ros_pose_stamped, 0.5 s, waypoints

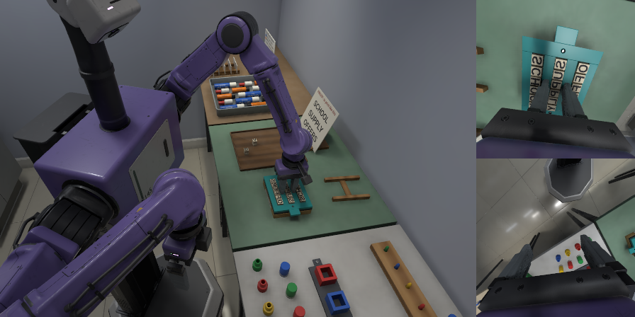R 295 -200 236, 0 0 -100, 0 100 0, 94. L 461 215 52, 0 0 -100, -91 -40 0, 28. Base. Camera 462 -475 819, -18 71 -69, 97 25 1
right_pose: {position: {x: 0.2952, y: -0.1997, z: 0.2365}, orientation: {x: 0.000, y: 1.000, z: 0.000, w: 0.002}}
right_gripper: {position: 0.0940}
left_pose: {position: {x: 0.4610, y: 0.2146, z: 0.0521}, orientation: {x: -0.838, y: 0.546, z: -0.001, w: 0.001}}
left_gripper: {position: 0.0282}
base: {forward: 0.0000, left: 0.0000, turn_left: 0.000}

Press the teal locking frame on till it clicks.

right_pose: {position: {x: 0.2983, y: -0.1993, z: 0.2358}, orientation: {x: 0.000, y: 1.000, z: 0.000, w: 0.000}}
left_pose: {position: {x: 0.4646, y: 0.2153, z: 0.0500}, orientation: {x: -0.838, y: 0.545, z: 0.000, w: 0.000}}
